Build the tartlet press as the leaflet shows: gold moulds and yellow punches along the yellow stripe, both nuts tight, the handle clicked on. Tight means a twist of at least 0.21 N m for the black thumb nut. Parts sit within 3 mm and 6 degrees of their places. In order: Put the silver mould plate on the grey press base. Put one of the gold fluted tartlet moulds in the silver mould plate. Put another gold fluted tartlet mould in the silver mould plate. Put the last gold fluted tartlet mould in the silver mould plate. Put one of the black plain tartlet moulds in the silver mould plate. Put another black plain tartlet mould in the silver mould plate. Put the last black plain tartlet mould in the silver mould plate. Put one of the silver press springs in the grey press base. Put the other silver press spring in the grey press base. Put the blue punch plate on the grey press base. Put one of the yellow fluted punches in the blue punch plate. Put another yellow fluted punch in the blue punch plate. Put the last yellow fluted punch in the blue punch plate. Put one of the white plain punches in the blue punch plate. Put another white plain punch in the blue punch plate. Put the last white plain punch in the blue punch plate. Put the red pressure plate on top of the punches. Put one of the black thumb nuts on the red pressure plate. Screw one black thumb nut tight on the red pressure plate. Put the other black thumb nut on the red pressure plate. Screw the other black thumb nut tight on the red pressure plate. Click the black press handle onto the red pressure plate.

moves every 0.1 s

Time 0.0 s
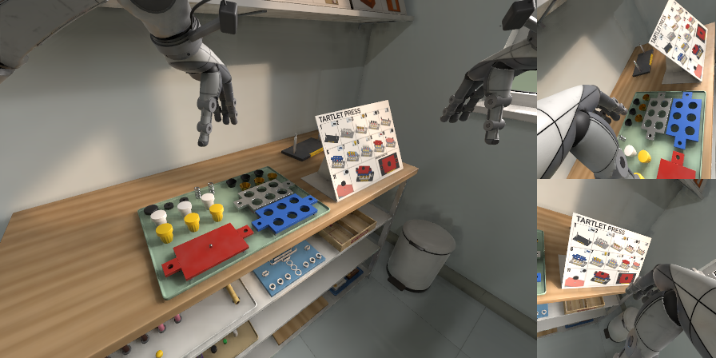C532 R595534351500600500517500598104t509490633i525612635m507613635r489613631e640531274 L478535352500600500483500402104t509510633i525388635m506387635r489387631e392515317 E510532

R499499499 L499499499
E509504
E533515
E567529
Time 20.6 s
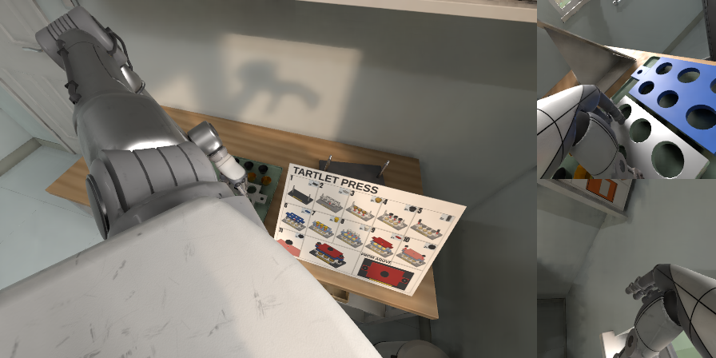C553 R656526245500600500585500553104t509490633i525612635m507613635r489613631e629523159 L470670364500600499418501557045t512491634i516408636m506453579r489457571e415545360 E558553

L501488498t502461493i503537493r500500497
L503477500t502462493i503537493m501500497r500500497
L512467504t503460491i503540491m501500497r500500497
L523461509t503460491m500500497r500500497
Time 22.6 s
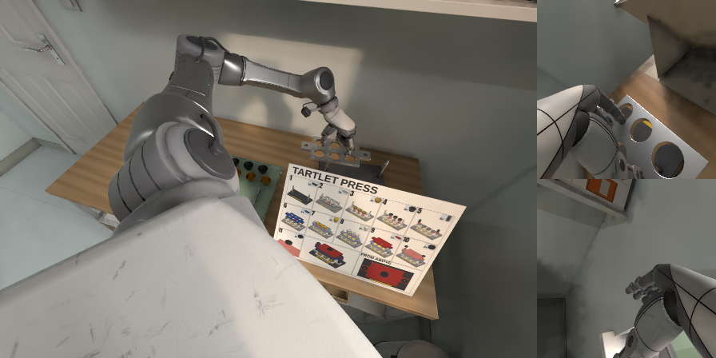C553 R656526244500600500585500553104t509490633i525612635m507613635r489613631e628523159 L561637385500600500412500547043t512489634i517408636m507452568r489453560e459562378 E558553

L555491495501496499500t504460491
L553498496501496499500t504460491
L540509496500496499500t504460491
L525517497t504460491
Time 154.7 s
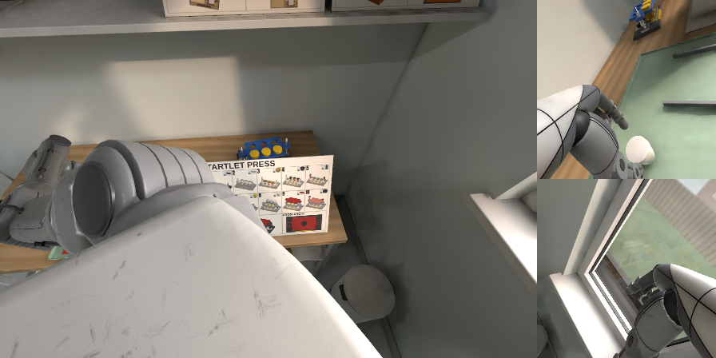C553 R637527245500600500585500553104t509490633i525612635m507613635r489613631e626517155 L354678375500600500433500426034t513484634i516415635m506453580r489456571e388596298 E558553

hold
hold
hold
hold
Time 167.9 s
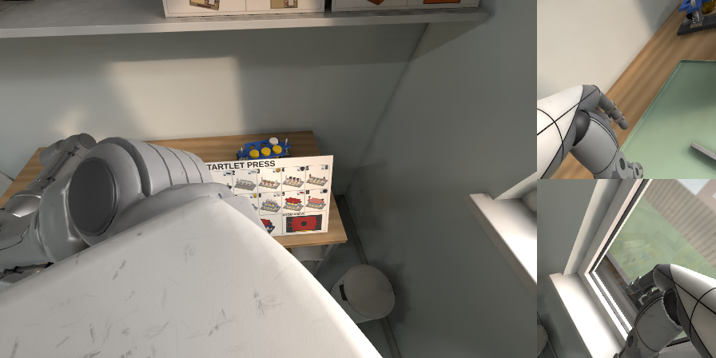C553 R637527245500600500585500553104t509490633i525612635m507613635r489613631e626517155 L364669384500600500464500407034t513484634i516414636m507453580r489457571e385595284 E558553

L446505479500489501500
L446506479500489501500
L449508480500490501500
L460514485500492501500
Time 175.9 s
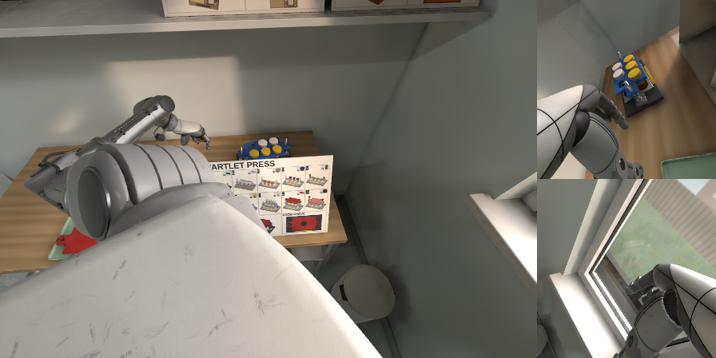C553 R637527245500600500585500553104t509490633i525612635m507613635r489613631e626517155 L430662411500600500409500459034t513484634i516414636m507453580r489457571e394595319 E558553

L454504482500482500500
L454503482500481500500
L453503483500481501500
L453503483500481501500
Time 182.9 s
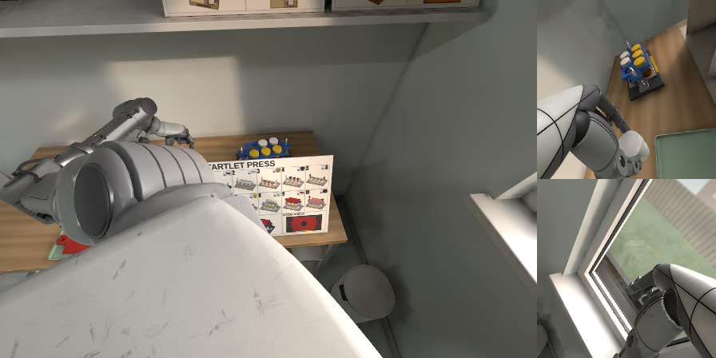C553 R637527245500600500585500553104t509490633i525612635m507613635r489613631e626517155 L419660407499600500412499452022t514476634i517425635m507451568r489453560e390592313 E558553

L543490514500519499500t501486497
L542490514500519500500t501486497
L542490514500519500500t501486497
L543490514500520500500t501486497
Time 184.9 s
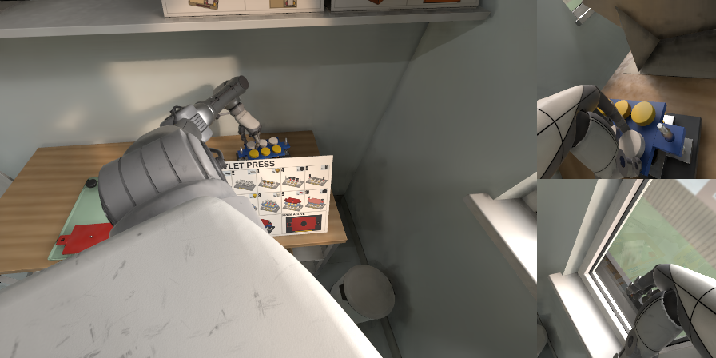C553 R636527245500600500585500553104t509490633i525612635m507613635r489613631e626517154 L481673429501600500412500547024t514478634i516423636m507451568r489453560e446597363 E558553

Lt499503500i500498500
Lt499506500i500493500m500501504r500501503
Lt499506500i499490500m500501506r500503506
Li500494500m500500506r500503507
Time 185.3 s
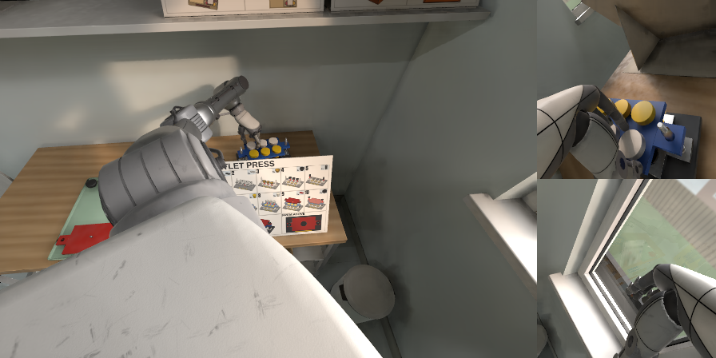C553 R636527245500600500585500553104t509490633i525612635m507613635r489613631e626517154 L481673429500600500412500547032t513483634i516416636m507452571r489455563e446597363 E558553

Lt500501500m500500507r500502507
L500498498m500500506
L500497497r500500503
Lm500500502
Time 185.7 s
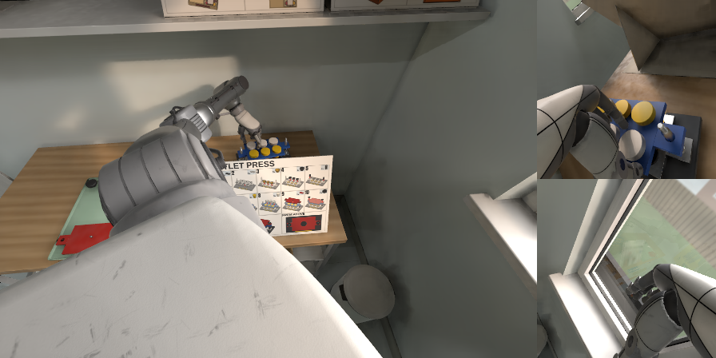C553 R636527245500600500585500553104t509490633i525612635m507613635r489613631e625517154 L481673429500600500412500547035t513484634i517414636m507452579r489457570e446597363 E558553

hold
L499499498
hold
R497500505 L500491498
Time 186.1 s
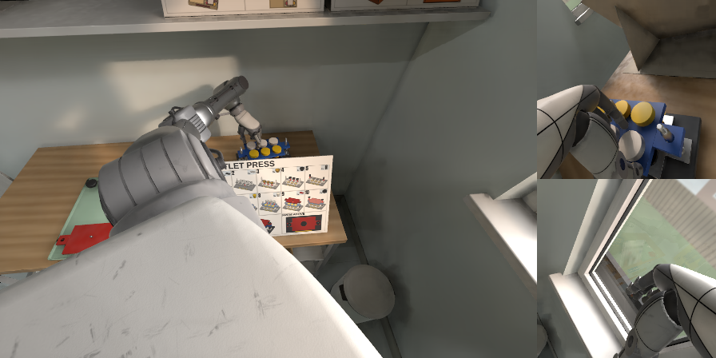C553 R636527245500600500585500553104t509490633i525612635m507613635r489613631e626517154 L481672429500600500412500547035t513484634i517414636m507453580r489457571e445597363 E558553

R491500517 L500477498
R484499531e506489532 L497466497500497500500
R479499543e505483541 L491463492499491500500
R476499549e504483549 L487466488499485500500
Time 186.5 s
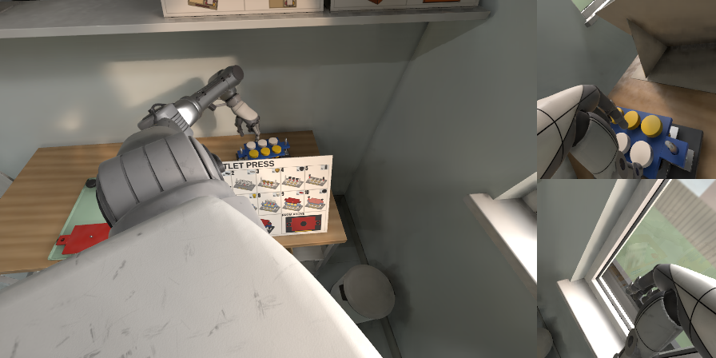C553 R629528260499600500585501553104t509490633i525612635m507613635r489613631e627512166 L479659427499600500408499539035t513484634i517414636m507453580r489457571e434594360 E558553

R475499550e501483550 L485474485500482499500
R477499548e497481549 L484479483500481499500e457493476
R477499548 L484482482500480499500
R479499544 L485483483500480499500
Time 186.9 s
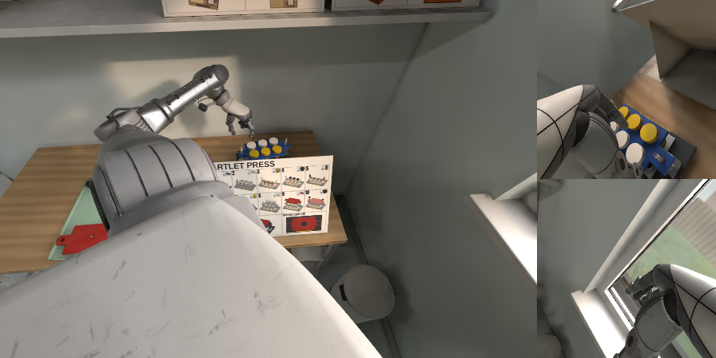C553 R620527281500600499585501553104t509490633i525612635m507613635r489613631e627505187 L473651421499600501401499512035t513484634i517414636m507453580r489457571e416591349 E558553

R483500537 L485486484499481499500
R489500524 L484486484499481499500
R494500509 L484485483500480499500
L484485482500480500500
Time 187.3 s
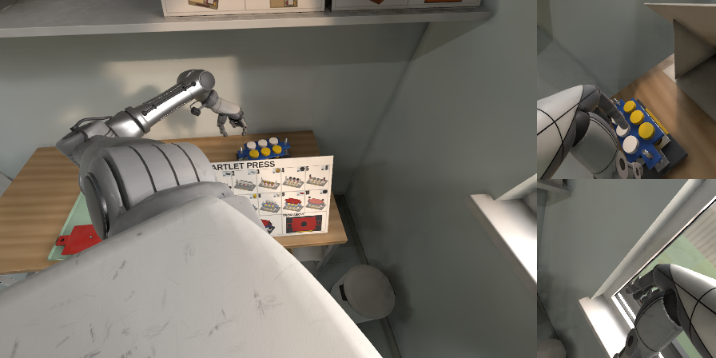C553 R616527290500600499585501553104t509490633i525612635m507613635r489613631e625503199 L467645414500600500401500483035t513484634i517414636m507453580r489457571e403589337 E558553

R500499496 L484484483500481500500
L485485484500481500500
L485486485500481500500
L484487485500481500500
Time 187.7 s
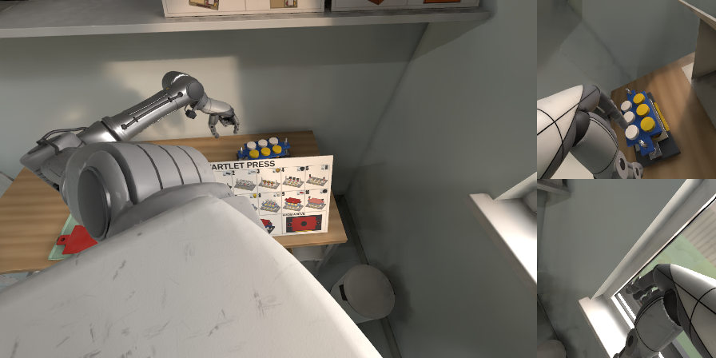C553 R616528291500600500585500553104t509490633i525612635m507613635r489613631e625503200 L460639409500600500410500457035t513484634i517414636m507453580r489457571e394587326 E558553

L484487484500481499500
L484486483500481499500
L484485483500480500500
L485485484500480501500
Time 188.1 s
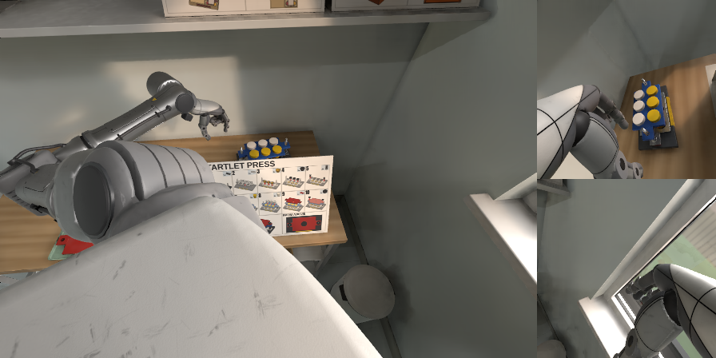C553 R616527291500600500585500553104t509490633i525612635m507613635r489613631e626503199 L454634403500600500424500435035t513484634i517414636m507453580r489456571e388588313 E558553

R500499498 L485486484500481500500
L485487484500481500500
L484486485500481500500
L484486484500481501500
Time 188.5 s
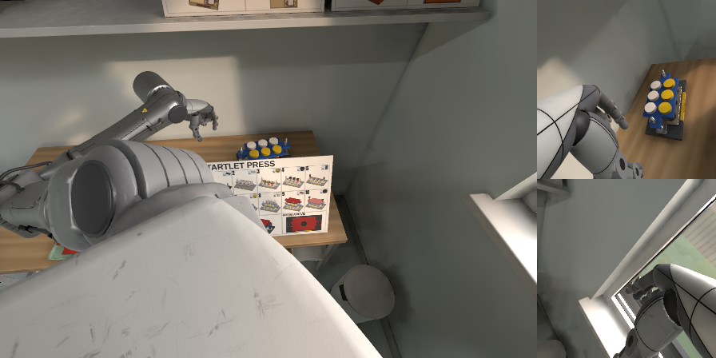C553 R616527291500600500585500553104t509490633i525612635m507613635r489613631e626503200 L447628397500600500448500415035t513484634i517414636m507453580r489456571e386591303 E558553

L485486484500481500500
L485485484500481500500
L485485484500481500500
L486487485499483501500
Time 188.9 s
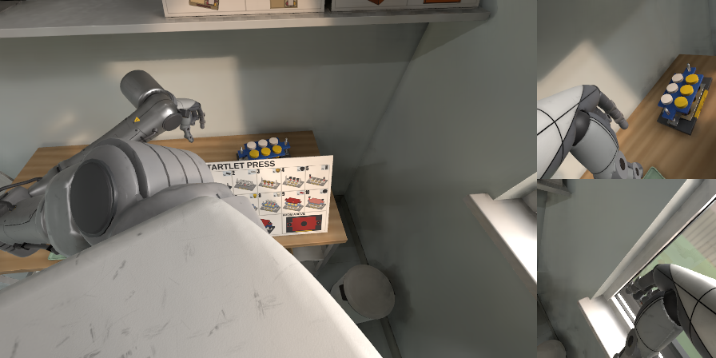C553 R616527291500600500585500553104t509490633i525612635m507613635r489613631e626503200 L441622390501600501474501403035t513484634i517414636m507453580r489456571e386593295 E558553

L488490487499485501500
L492493492500490501500
L496496496500496500500
hold
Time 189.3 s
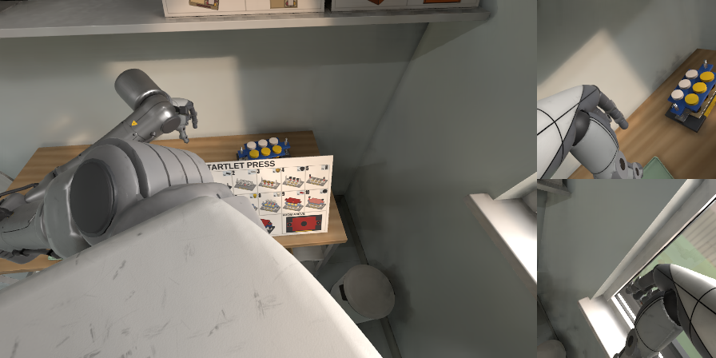C553 R616527291500600500585500553104t509490633i525612635m507613635r489613631e625503200 L438619388500600500486500401035t513484634i517414636m507453580r489456571e386594292 E558553

hold
hold
hold
L500499498
B502500507
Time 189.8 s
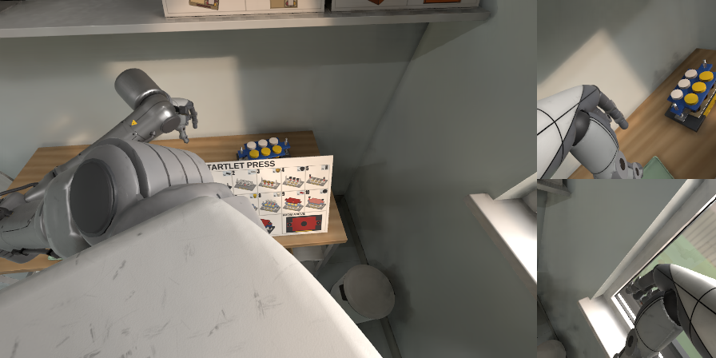C553 R616527291500600500585500553104t509490633i525612635m507613635r489613631e625503200 L438619388500600500485500401035t513484634i517414636m507453580r489456571e386594293 E558553

B506500519
B510501534
B513501546
B516501557
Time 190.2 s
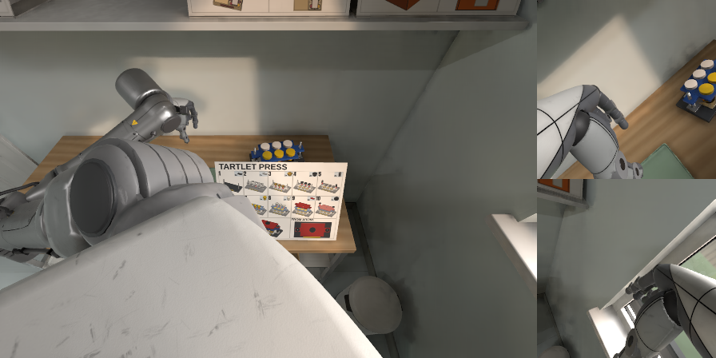C553 R616527291500600500585500553104t509490633i525612635m507613635r489613631e626503201 L438619388500600500485500401035t513484634i517414636m507453580r489456571e386594294 E558553

B519502566
B521503573
B522503577
B522502577
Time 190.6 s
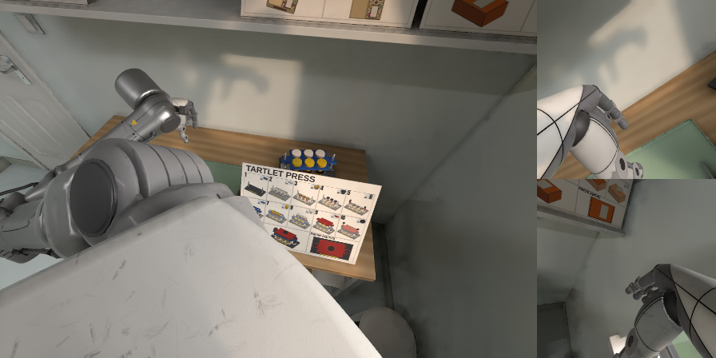C553 R616527291500600500585500553104t509490633i525612635m507613635r489613631e624503196 L438620388500600500485500401035t513484634i517414636m507453580r489456571e386594295 E558553

B522502574
B520502570
B518502562
B515501552
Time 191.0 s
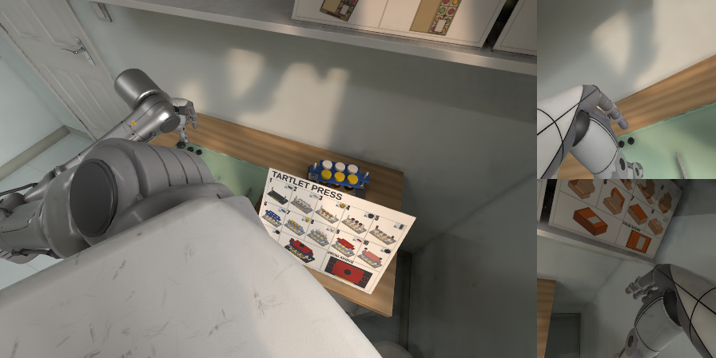C553 R616527291500600500585500553104t509490633i525612635m507613635r489613631e624503196 L438620388500600500485500401035t513484634i517414636m507453580r489456571e386594294 E558553

B511501540
B507501526
B504500512
hold
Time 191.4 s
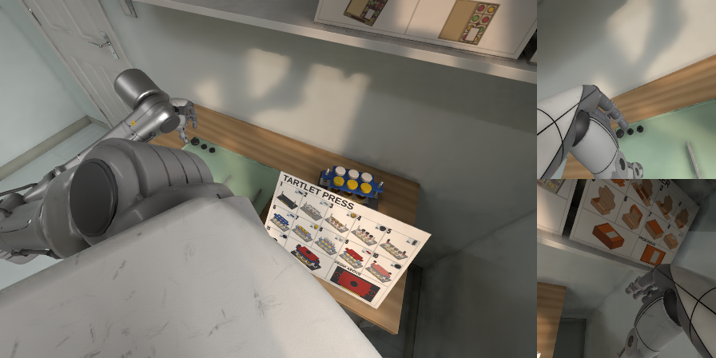C553 R616527291500600500585500553104t509490633i525612635m507613635r489613631e625503199 L438620388500600500485500401035t513484634i517414636m507453580r489456571e386594291 E558553

hold
hold
hold
hold
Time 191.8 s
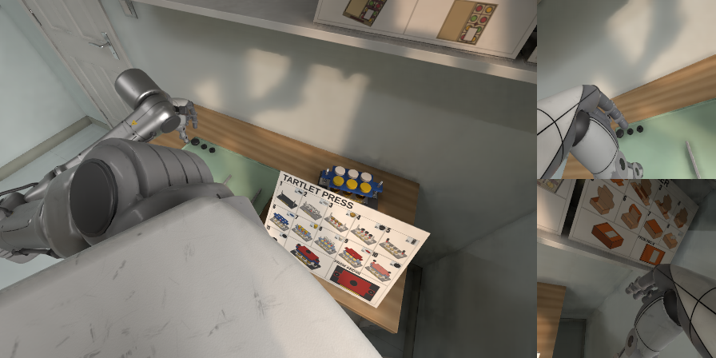C553 R616527291500600500585500553104t509490633i525612635m507613635r489613631e625503200 L438619388500600500485500401035t513484634i517414636m507453580r489456571e386594293 E558553

R499501499 L500501499
R500505497e500506500 L500504498e500506501
R500511497e500513500 L499511498e500513501
R500518497e500520501 L499518498e500519501
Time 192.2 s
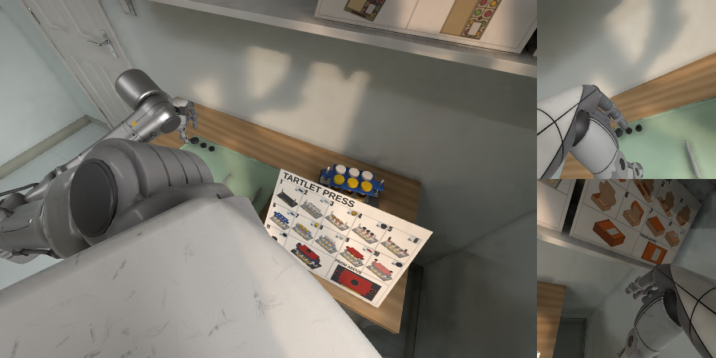C553 R616528291500600500585500553104t509490633i525612635m507613635r489613631e626502200 L438620388500600500485500401035t513484634i517414636m507453580r489456571e386593293 E558553

R499523498e501523501 L500523498e501523500
R499526499e501524501 L500525499e502524500
R500523499e501522501 L500523499e501523500
R500520498e500521500 L499520498e500521501
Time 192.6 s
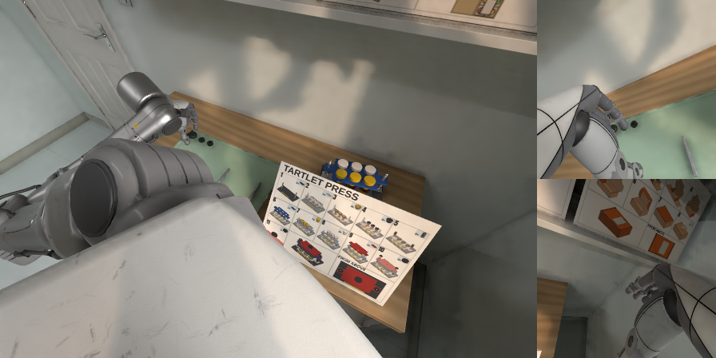C553 R616529291500600500585500553104t509490633i525612635m507613635r489613631e626503200 L438621388500600500485500401035t513484634i517414636m507453580r489456571e386594292 E558553

R499521497e500522500 L499521498e500522501
R499521497e500522501 L500520498e500522501
R500520498e500522501 L500520499e500521502
R500520499e500522501 L500520499e500521501
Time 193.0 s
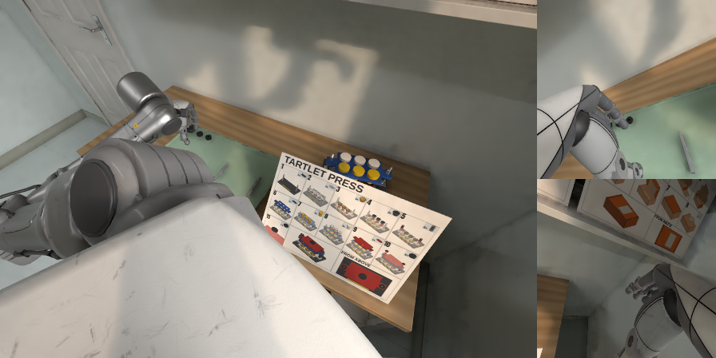C553 R616529291500600500585500553104t509490633i525612635m507613635r489613631e626503200 L438621388500600500485500401035t513484634i517414636m507453580r489456571e386594292 E558553

R499520498e500521501 L500520499e500521501
R499520498e500521501 L500519498e500521501
R500520498e500521501 L499519498e500521501
R500517498e499520501 L499517498e499520502
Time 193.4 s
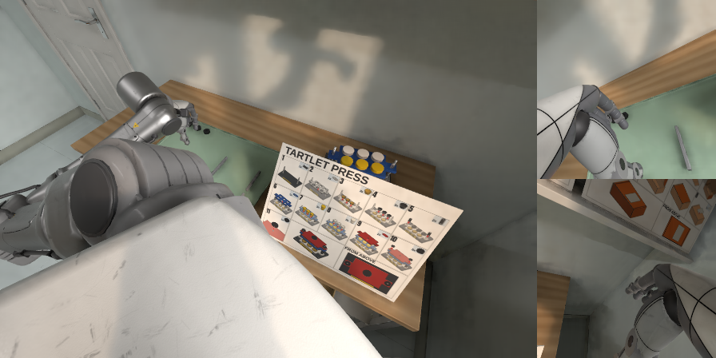C553 R616529291500600500585500553104t509490633i525612635m507613635r489613631e626504200 L438621388500600500485500401035t513484634i517414636m507453580r489456571e386595292 E558553

R500511498e498516501 L500511499e499515503
R499504498
hold
hold
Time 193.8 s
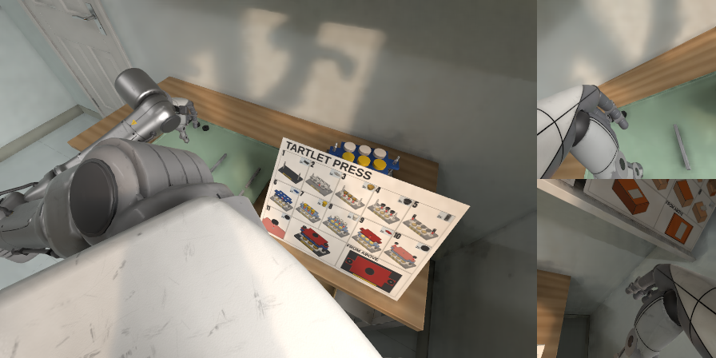C553 R616527291500600500585500553104t509490633i525612635m507613635r489613631e625503200 L438619388500600500485500401035t513484634i517414636m507453580r489456571e386594293 E558553

hold
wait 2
Lt499508501i500489499m499498507r500500502
Lt496525499i502469492m498483528r499496519
Lt494543490i505459486m498445541r497467545
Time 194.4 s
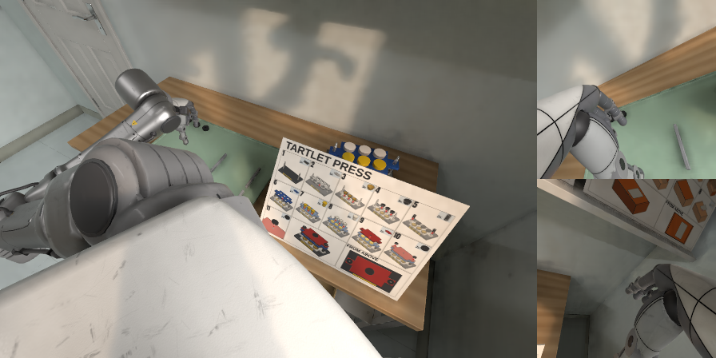C553 R616528291500600500585500553104t509490633i525612635m507613635r489613631e626503200 L438620388500600500485500401044t512489635i517407635m506451585r489457573e386594293 E558553

Lt495543482i508460480m500422526r497422542
Lt497528484i506477486m501427502r500410514
Lt499513490i503487490m502459490r503443494
Lm501483492r503480492
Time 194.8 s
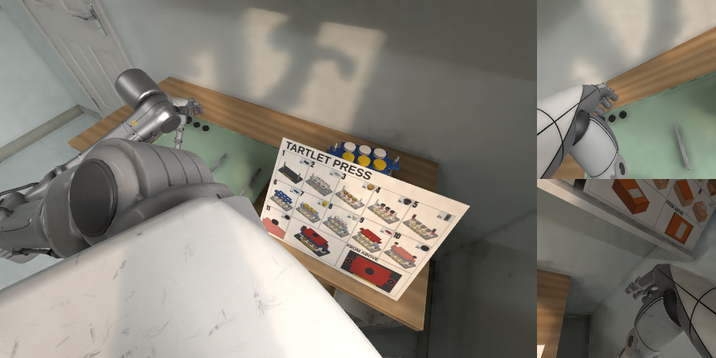C553 R616528291500600500585500553104t509490633i525612635m507613635r489613631e626503200 L438620388500600500485500401104t506536619i525360614m506363616r488366614e386594293 E558553

Lt500503496r501490494
Lt500501498
hold
L497501498500501500500i500502502m500502502r500503503
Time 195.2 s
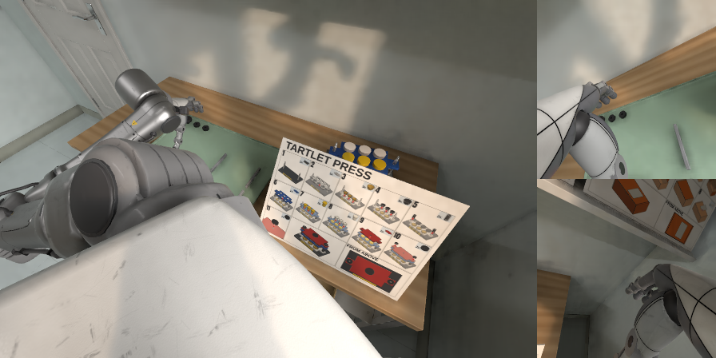C553 R616528291500600500585500553104t509490633i525612635m507613635r489613631e626503200 L438620388500600500485500401104t506539615i525358612m507358612r489357609e386594293 E558553

L488508497500503500500t500496503i500506506m500505506r500508507
L477516496500506500500t501493505i500509508m500508508r500511509e503511480
L466524494500509500500t501492508i500510509m500510509r500511509e506515473
L460529493500511500500t501489509i500510509m500511509r500511509e509517472
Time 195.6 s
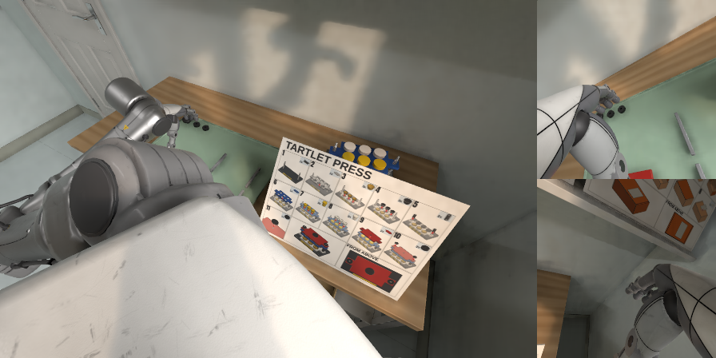C553 R616527291500600500585500553104t509490633i525612635m507613635r489613631e625503200 L430626387500600500477500403104t506533620i525367620m507366621r489368619e386597285 E558553

L457531493500512500500t501489506i500511508m500511508r500510508e507512475
L457532493501511500500t501489505i500506504m500505504r500505503e504507480
L457531493501511500500i500506504m500505504r500503502e506508486
L460530493500511500500t499501501i500501500m500500499e504506492
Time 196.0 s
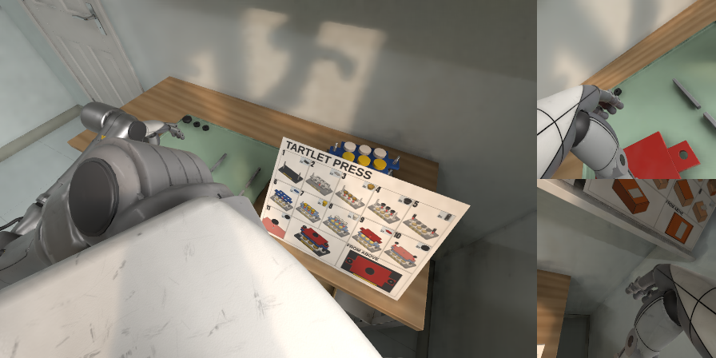C553 R616527291500600500585500553104t509490633i525612635m507613635r489613631e626503200 L412640385500600500461500408104t508519629i525377628m506375629r489377625e389601276 E558553

L469529495500509500500t498503498i500504501m500502500
L479525496500505501500t499507496i500501501m500502501
L490513498500502501500t500500498
L497504498t500497500
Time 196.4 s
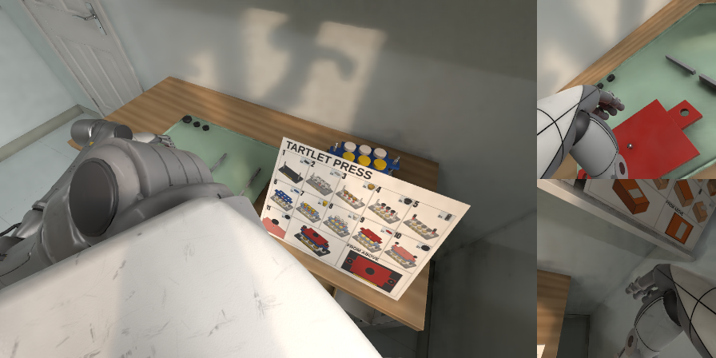C553 R616527291500600500585500553104t509490633i525612635m507613635r489613631e626503200 L402650383500600500453500412104t507524626i525379630m506378630r489378626e390602275 E558553

Lt501495502
Lt500496502i500503501m500502501
Lt500492503i500506502m500503501
Lt500498500i500501500m500500501
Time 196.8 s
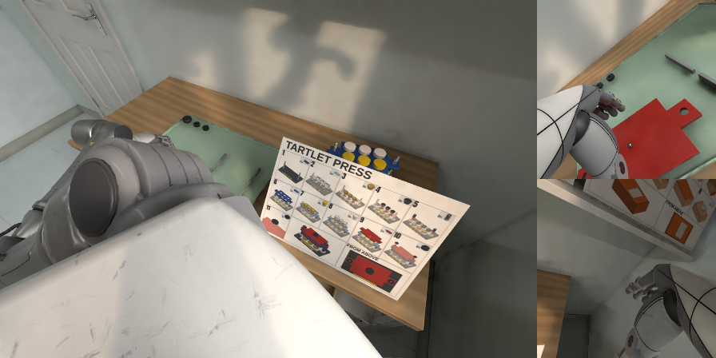C553 R616527291500600500585500553104t509490633i525612635m507613635r489613631e626503200 L402650383500600500453500412104t508518628i525381631m506380630r489378626e389602275 E558553

Lt500502499i500497499m500499500
L499499500
hold
hold
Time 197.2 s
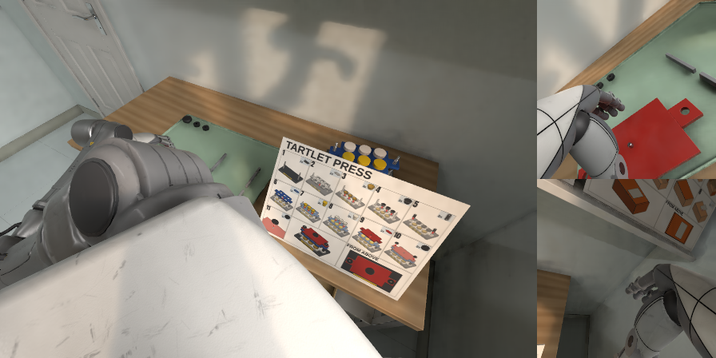C553 R616527291500600500585500553104t509490633i525612635m507613635r489613631e626503200 L402650384500600500453500412104t508518628i525379630m506379631r489378626e389602276 E558553

L500500498
L500505498
L501511498501500500500
L501516498
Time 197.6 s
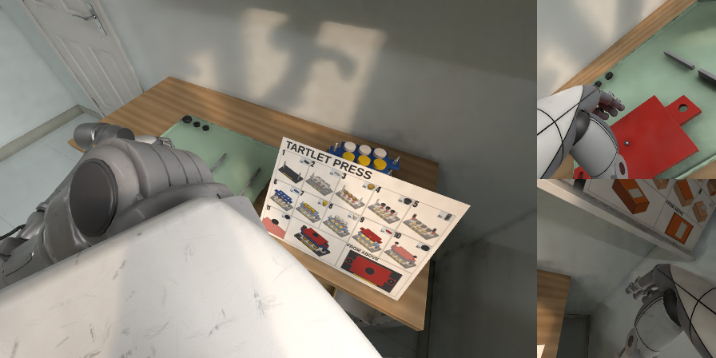C553 R616527291500600500585500553104t509490633i525612635m507613635r489613631e626503200 L402652383500600500452500412104t508519628i525379630m506379631r489378626e390603275 E558553

L500517498
L498511495
L496503493t500499501i500502501m500502501r500502501
L496500492t501495503i500501500m500501500r500506503
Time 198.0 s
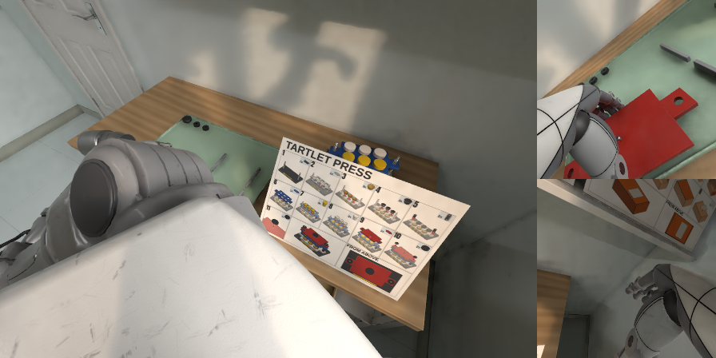C553 R616527291500600500585500553104t509490633i525612635m507613635r489613631e626503200 L401657382500600500453500412104t508518628i525379630m506379631r489379627e392605274 E558553

L496500493t501492505r500509505
L497500494t501490505r500502501
L497500495t502489503i500499500r500498499
L498500495t502489501m500499500
